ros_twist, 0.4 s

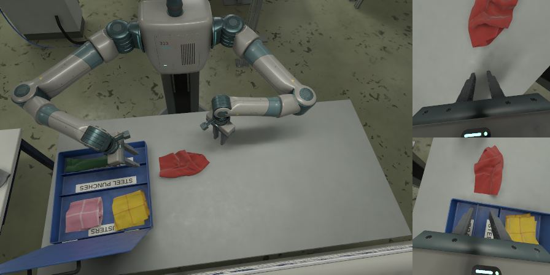R 534 -228 999, -4 34 -94, 100 7 -1, 48. L 463 157 981, 5 5 -100, -79 -61 -7, 34. Base. Camera 980 -5 2045, -45 8 -89, 11 99 4

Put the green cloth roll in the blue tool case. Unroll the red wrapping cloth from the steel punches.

right_twist: {linear: {x: -0.035, y: 0.075, z: -0.030}, angular: {x: -0.26, y: -0.02, z: -0.06}}
right_gripper: {position: 0.036}
left_twist: {linear: {x: 0.002, y: -0.086, z: -0.016}, angular: {x: -0.09, y: -0.09, z: 0.63}}
left_gripper: {position: 0.031}
cmd_vel: {linear: {x: 0.000, y: 0.000}, angular: {z: 0.000}}
